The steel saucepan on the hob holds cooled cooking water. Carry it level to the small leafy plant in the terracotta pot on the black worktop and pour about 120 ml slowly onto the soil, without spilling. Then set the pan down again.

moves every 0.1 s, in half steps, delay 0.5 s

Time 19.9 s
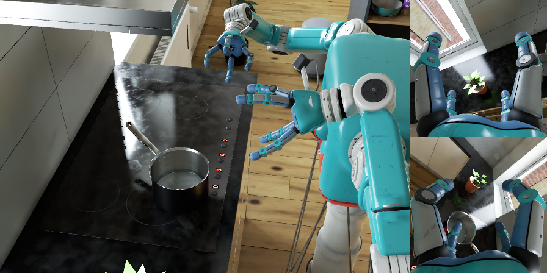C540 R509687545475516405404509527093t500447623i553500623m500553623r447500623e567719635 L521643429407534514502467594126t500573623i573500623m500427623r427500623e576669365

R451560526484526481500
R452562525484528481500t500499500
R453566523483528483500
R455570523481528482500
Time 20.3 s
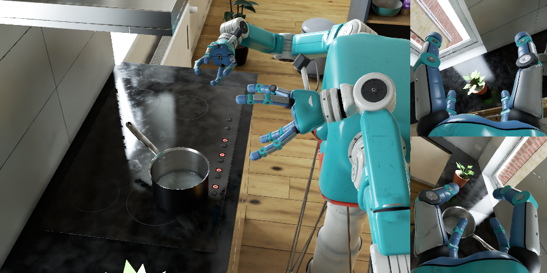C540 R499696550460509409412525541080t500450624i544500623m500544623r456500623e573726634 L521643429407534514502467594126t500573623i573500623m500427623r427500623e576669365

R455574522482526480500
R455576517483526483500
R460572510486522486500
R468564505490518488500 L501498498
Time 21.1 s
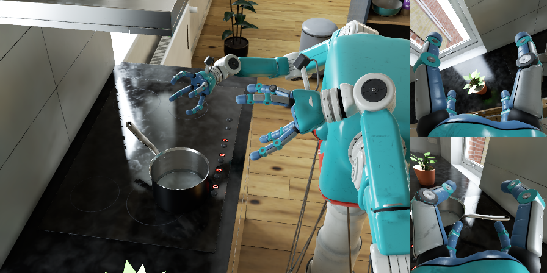C540 R478726560430503429443558558090t500448623i551500623m500551623r449500623e580741625 L521643429407534514502467594126t500573623i573500623m500427623r427500623e576669365

hold
hold
hold
hold
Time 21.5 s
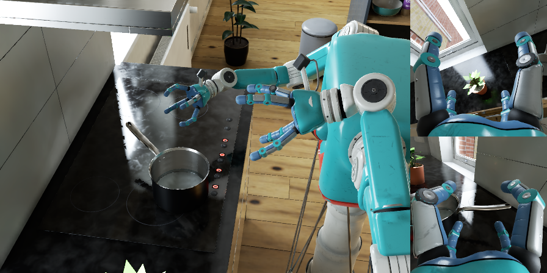C540 R473735559426504432448561560090t500448623i551500623m500551623r449500623e580744621 L521643429407534514502467594126t500573623i573500623m500427623r427500623e576669365

R500494500
hold
hold
R503498499t500502500i499500500m500499500r501500500
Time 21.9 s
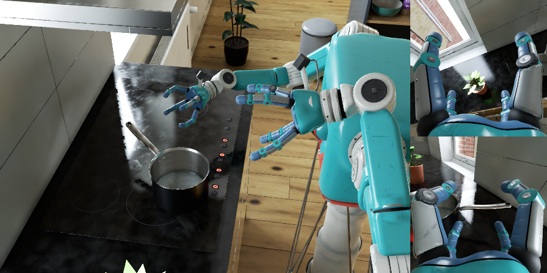C540 R473735559426504432448561560090t500448623i551500623m500551623r449500623e580744621 L521643429407534514502467594126t500573623i573500623m500427623r427500623e576669365

R498504495498500499500t500510500i491500500m500491500r509500500
R493514491t500513500i488500500m500488500r512500500
R487526484497500497500t500510500i488500500m500488500r512500500
R482534480495500496500t500509500i489500500m500489500r511500500
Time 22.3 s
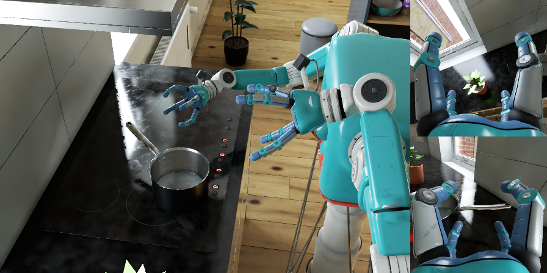C540 R473734559426504432448561560090t500448623i551500623m500551623r449500623e580744621 L521643429407534514502467594126t500573623i573500623m500427623r427500623e576669365

R480542475494500493500t500509499i487500498m500487498r513500498
R476548474492502493500t500503500i497500500m500497500r503500500
R473548470489502489500t500509498i487500497m500487497r513500497
R471546470487500489500t500499500i502500501m500502501r498500501
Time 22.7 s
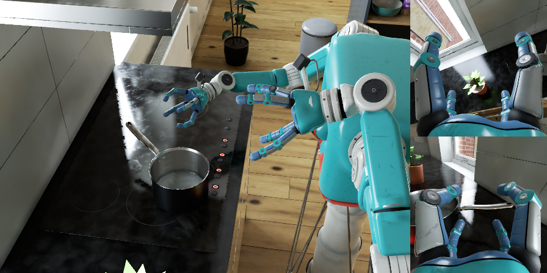C540 R472738557426504432449562559069t500460623i542500623m500542623r458500623e579746618 L521643429407534514502467594126t500573623i573500623m500427623r427500623e576669365

R471536470487500489500
R471526470489500489500
R470514472494502493500
R471508474
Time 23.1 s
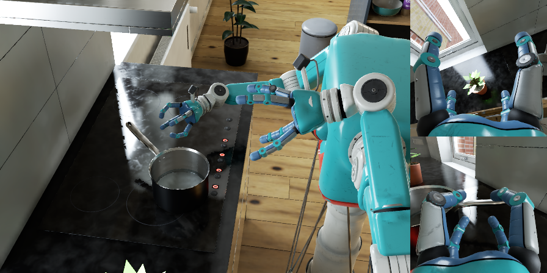C540 R465749551426503432454570554048t500469622i530500622m500530622r470500622e575749608 L521643429407534514502467594126t500573623i573500623m500427623r427500623e576669365

R476502478
R483500483
R490498488
R494496493
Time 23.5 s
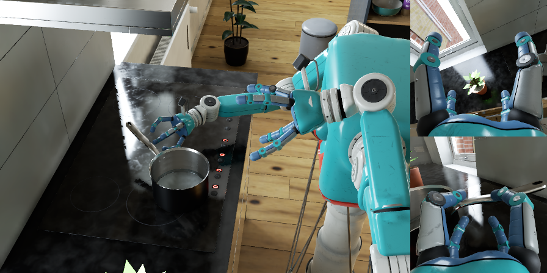C540 R460754545427503432458576549055t500466623i534500623m500534623r466500623e570749597 L521643429407534514502467594126t500573623i573500623m500427623r427500623e576669365

R497496497
hold
hold
hold
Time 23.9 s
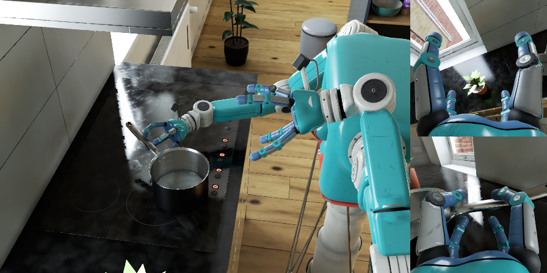C540 R455755541426503433458576549055t500466623i534500623m500534623r466500623e566748593 L520643429407534514502467594126t500573623i573500623m500427623r427500623e576669365

Rt500504500i495500500m500495500r505500500
hold
Rt500504500i495500500m500495500r505500500
Rt500504500i495500500m500495500r505500500
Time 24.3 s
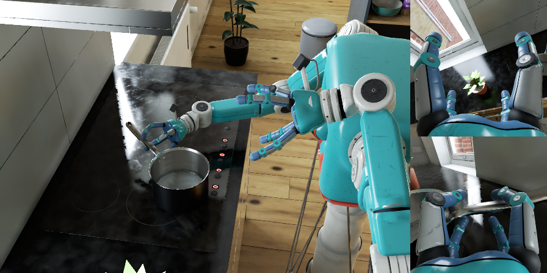C540 R455755541426503433458576550055t500466623i534500623m500534623r466500623e565747592 L521643429407534514502467594126t500573623i573500623m500427623r427500623e576669365

Rt500504500i495500500m500495500r505500500
Rt500504500i495500500m500495500r505500500
Rt500504500i495500500m500495500r505500500
Rt500504501i494500500m500495500r505500500
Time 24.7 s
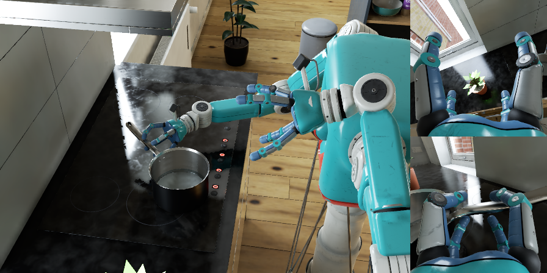C540 R455755541426503433458576550047t500469623i530500623m500530623r470500623e565747592 L521643429407534514502467594126t500573623i573500623m500427623r427500623e576669365

Rt500504501i499500500m500495500r505500500
Rt500505500m500495500r506500500
Rt500506500i501500499m500494500r506500500
Rt500506500m500494500r506500500
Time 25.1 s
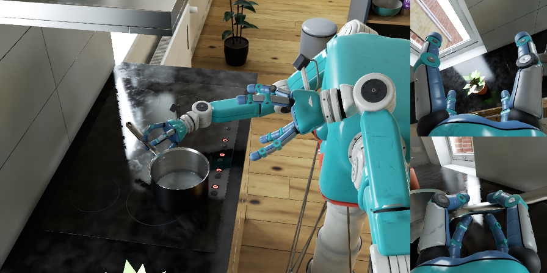C540 R455755541426503433458576550036t500475623i525500624m500524623r476500623e565747592 L521643429407534514502467594126t500573623i573500623m500427623r427500623e576669365

Rt500505500m500494500r501500500
Rt500506500m500494500
Rt500506500m500494500
Rt500504500m500494500r500500499
